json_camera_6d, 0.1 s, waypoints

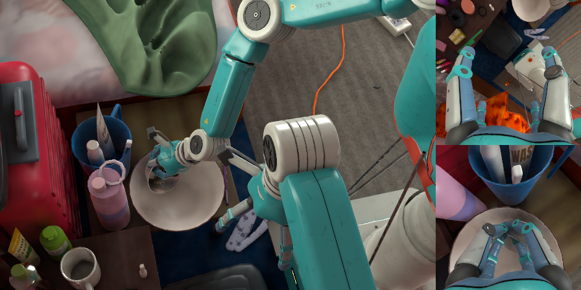R -154 48 1235, -64 22 74, 73 -13 67, 0, tips 0 -5 123, 7 0 123, 0 8 123, -8 0 123. L 76 104 746, -7 47 88, -24 -86 45, 126, tips 0 73 123, 73 0 123, 0 -73 123, -73 0 123. Camera 1489, 7 -47 -88
{"right": {"position": [-0.154, 0.048, 1.235], "rotation": [-0.239, -0.968, 0.076, 0.733, -0.129, 0.668], "gripper": 0.000, "thumb": [0.000, -0.005, 0.123], "index": [0.007, 0.000, 0.123], "middle": [0.000, 0.008, 0.123], "ring": [-0.008, 0.000, 0.123]}, "left": {"position": [0.076, 0.104, 0.746], "rotation": [-0.969, 0.175, -0.172, -0.235, -0.864, 0.445], "gripper": 0.126, "thumb": [0.000, 0.073, 0.123], "index": [0.073, 0.000, 0.123], "middle": [0.000, -0.073, 0.123], "ring": [-0.073, 0.000, 0.123]}}

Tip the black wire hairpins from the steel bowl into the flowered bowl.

{"right": {"position": [-0.141, 0.064, 1.230], "rotation": [-0.242, -0.955, -0.172, 0.560, -0.282, 0.779], "gripper": 0.000, "thumb": [0.000, 0.026, 0.096], "index": [-0.031, -0.002, 0.081], "middle": [0.000, -0.030, 0.085], "ring": [0.030, -0.002, 0.086]}, "left": {"position": [0.076, 0.105, 0.747], "rotation": [-0.969, 0.175, -0.173, -0.235, -0.864, 0.445], "gripper": 0.126, "thumb": [0.000, 0.073, 0.123], "index": [0.073, 0.000, 0.123], "middle": [0.000, -0.073, 0.123], "ring": [-0.073, 0.000, 0.123]}}
